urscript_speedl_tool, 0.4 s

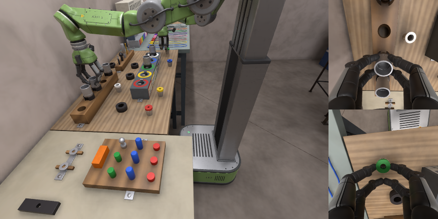R -26 400 1178, 2 100 -2, -19 -1 -98, 26, tips 18 -21 146, 18 21 146, -18 6 141, -18 -6 141. L -353 346 653, 0 100 0, 99 0 -11, 17, tips 18 17 146, 18 -16 146, -18 -16 146, -18 17 146. Base. Camera 1304, -5 64 77, 100 7 0

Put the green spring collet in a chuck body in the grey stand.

speedl(in_tool([-0.079, 0.094, -0.118, 0.00, 0.00, 0.00]), a=5) # right
rq_move(232) # right
set_thumb([0.000, 0.000, 0.000]) # right
set_index([0.000, 0.000, 0.000]) # right
set_middle([0.000, 0.000, 0.000]) # right
set_ring([0.000, 0.000, 0.000]) # right
speedl(in_tool([0.000, 0.000, -0.100, 0.00, 0.00, 0.00]), a=5) # left
rq_move(252) # left
set_thumb([0.001, -0.005, -0.004]) # left
set_index([0.000, 0.007, -0.002]) # left
set_middle([0.000, 0.005, -0.002]) # left
set_ring([0.000, -0.007, -0.005]) # left
set_base([0.000, 0.000, 0.000])
